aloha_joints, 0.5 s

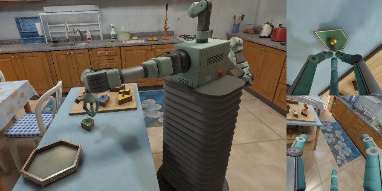R joints -21 39 80 142 -113 106 -124, 287 -417 293, 86 31 -40, 30 -95 -9, 142, tips 0 -82 147, 71 41 147, -71 41 147. L joints 77 81 -91 100 -128 95 32, 387 534 69, -1 10 -100, 77 64 5, 7, tips 0 12 146, 10 -6 146, -10 -5 146. Torso joints 385. Base. Camera -600 888 665, 72 -55 -43, -62 -78 -4
[1.347, 1.416, -1.589, 1.747, -2.237, 1.661, 0.550, 0.05, 0.000, 0.012, 0.146, 0.010, -0.006, 0.146, -0.010, -0.005, 0.146, -0.361, 0.688, 1.395, 2.486, -1.979, 1.848, -2.171, 1.00, 0.000, -0.082, 0.147, 0.071, 0.041, 0.147, -0.071, 0.041, 0.147, 0.385, 0.000, 0.000, 0.000]

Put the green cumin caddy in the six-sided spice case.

[1.373, 1.428, -1.575, 1.751, -2.239, 1.702, 0.513, 0.21, 0.000, 0.023, 0.147, 0.020, -0.012, 0.147, -0.021, -0.012, 0.147, -0.361, 0.688, 1.396, 2.486, -1.979, 1.848, -2.171, 1.00, 0.000, -0.082, 0.147, 0.071, 0.041, 0.147, -0.071, 0.041, 0.147, 0.385, 0.000, 0.000, 0.000]
